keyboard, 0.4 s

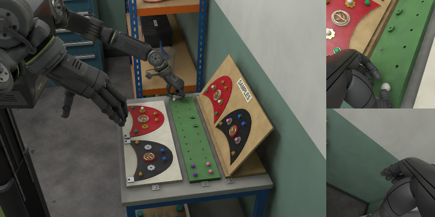R -127 377 491, 0 100 0, 100 0 -5, 81, tips 13 -10 103, 18 89 104, 3 90 105, -11 90 102, -24 88 86. L 31 913 1280, 0 100 0, -89 0 46, 11, tips 14 -23 90, 15 -55 92, 5 -37 63, -9 -34 55, -18 -33 50. Base. Camera 923, -1 60 80, 100 2 0

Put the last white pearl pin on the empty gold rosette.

L> f2 x8 thumb 0 -4 0 index 0 6 0
